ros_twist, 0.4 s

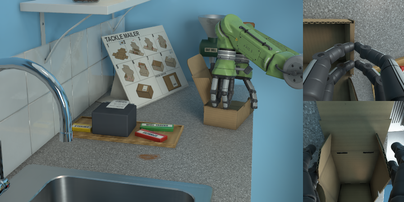R 447 -141 37, 1 29 -96, -100 5 0, 126, tips 19 -73 147, 18 73 147, -18 73 147, -18 -73 147. L 456 44 84, 0 21 -98, 7 98 21, 0, tips 19 6 148, 18 -5 147, -18 -4 147, -18 9 147. Base. Camera 121 1423 532, 37 -88 -30, -92 -40 1

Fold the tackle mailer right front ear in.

right_twist: {linear: {x: -0.001, y: -0.001, z: 0.000}, angular: {x: 0.00, y: 0.00, z: 0.00}}
right_gripper: {position: 0.126}
right_thumb: {thumb_x: 0.000, thumb_y: 0.000, thumb_z: 0.000}
right_index: {index_x: 0.000, index_y: 0.000, index_z: 0.000}
right_middle: {middle_x: 0.000, middle_y: 0.000, middle_z: 0.000}
right_ring: {ring_x: 0.000, ring_y: -0.002, ring_z: -0.003}
left_twist: {linear: {x: -0.001, y: -0.001, z: -0.029}, angular: {x: 0.00, y: 0.00, z: 0.00}}
left_gripper: {position: 0.000}
left_thumb: {thumb_x: 0.000, thumb_y: 0.000, thumb_z: -0.002}
left_index: {index_x: 0.000, index_y: 0.000, index_z: 0.000}
left_middle: {middle_x: 0.000, middle_y: 0.001, middle_z: -0.003}
left_ring: {ring_x: 0.000, ring_y: -0.001, ring_z: -0.003}
cmd_vel: {linear: {x: 0.000, y: 0.000}, angular: {z: 0.000}}
